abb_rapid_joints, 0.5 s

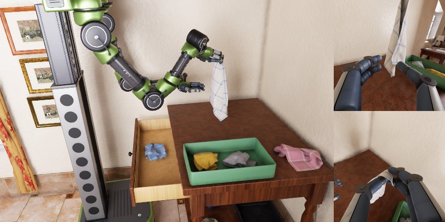R joints -7 28 116 41 -105 58, 677 -55 1191, 84 24 -49, 47 -77 43, 0, tips 0 -4 145, 12 6 148, -12 0 146. L joints 10 8 81 90 -96 -1, 611 87 984, 70 -72 0, -72 -70 0, 33, tips 0 26 146, 12 -25 147, -12 -25 146. Torso joints 651. Base. Camera 212 -1309 1542, 12 89 -43, 99 -16 -5
T_ROB_R: MoveAbsJ [-7.4,27.8,115.7,40.9,-105.4,57.9], vmax, fine, tool0;
T_ROB_R: g_MoveTo 0.0;
T_ROB_R: Set_thumb [0.0,-3.6,145.0];
T_ROB_R: Set_index [11.5,5.9,147.5];
T_ROB_R: Set_middle [-11.5,0.4,145.8];
T_ROB_L: MoveAbsJ [10.1,7.9,81.4,90.0,-96.0,-0.8], vmax, fine, tool0;
T_ROB_L: g_MoveTo 33.4;
T_ROB_L: Set_thumb [0.0,25.7,145.7];
T_ROB_L: Set_index [11.5,-24.7,146.7];
T_ROB_L: Set_middle [-11.5,-24.8,146.5];
Set_torso [650.6];
Set_base [0.0,0.0,0.0];

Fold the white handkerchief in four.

T_ROB_R: MoveAbsJ [-7.4,27.8,115.8,40.9,-105.4,58.0], vmax, fine, tool0;
T_ROB_R: Set_thumb [0.0,27.1,124.0];
T_ROB_R: Set_index [11.5,-21.8,131.5];
T_ROB_R: Set_middle [-11.5,-22.3,132.1];
T_ROB_L: MoveAbsJ [7.9,18.1,64.8,88.4,-105.1,-7.3], vmax, fine, tool0;
T_ROB_L: Set_thumb [0.0,25.8,145.7];
T_ROB_L: Set_index [11.5,-24.6,146.7];
T_ROB_L: Set_middle [-11.5,-24.6,146.4];
Set_base [0.1,0.0,0.0];
